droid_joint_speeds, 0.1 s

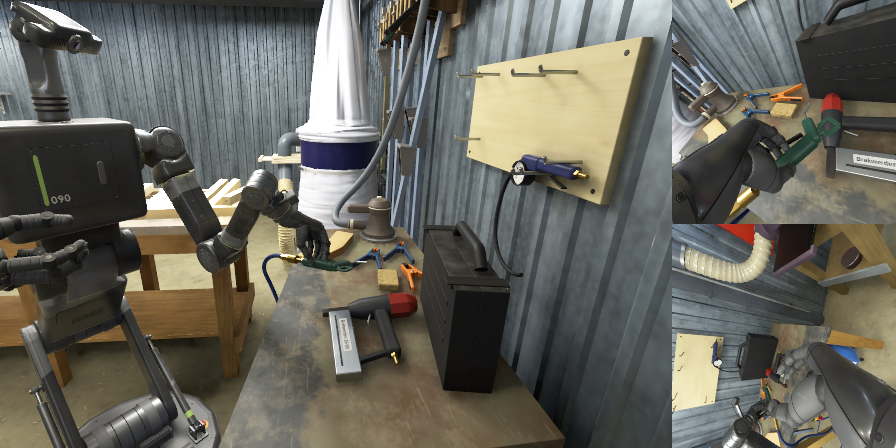R joints 36 56 -23 123 -95 47 -70, 451 -120 337, 7 100 4, 81 -3 -58, 39, tips 15 20 124, 24 73 125, 6 74 125, -10 40 66, -21 39 59. L joints 27 8 2 114 -29 -114 63, 468 359 139, 25 -4 -97, -17 -98 0, 19, tips 18 -37 123, 21 -72 125, 4 -69 125, -13 -66 122, -28 -66 109. Torso joints 310. Camera 1042 -242 522, -61 72 -33, 76 64 0

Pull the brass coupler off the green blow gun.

[-0.31, 0.02, -0.17, 0.21, -0.68, 0.02, 0.93, 0.62, -0.004, -0.078, 0.023, 0.004, 0.050, 0.014, 0.000, 0.040, 0.018, 0.000, 0.000, 0.000, -0.002, -0.005, 0.015, 0.33, -0.64, -0.21, -0.34, -0.74, 0.02, 0.02, 0.96, 0.000, 0.000, 0.000, 0.000, 0.000, 0.000, 0.000, 0.000, 0.000, 0.000, 0.000, 0.000, 0.000, 0.000, 0.000, 0.004]
